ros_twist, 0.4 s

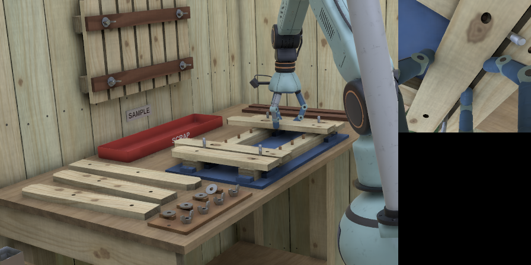R 318 -407 62, 4 1 -100, -15 -99 -2, 60, tips 0 -48 147, 27 19 145, -27 19 145. Base. Camera -271 1234 467, 46 -86 -24, -89 -46 -6

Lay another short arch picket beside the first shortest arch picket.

twist: {linear: {x: 0.001, y: 0.001, z: -0.002}, angular: {x: 0.00, y: 0.00, z: 0.00}}
gripper: {position: 0.062}
thumb: {thumb_x: 0.000, thumb_y: -0.055, thumb_z: 0.009}
index: {index_x: 0.005, index_y: 0.034, index_z: 0.005}
middle: {middle_x: -0.005, middle_y: 0.034, middle_z: 0.005}
cmd_vel: {linear: {x: 0.000, y: 0.000}, angular: {z: 0.000}}
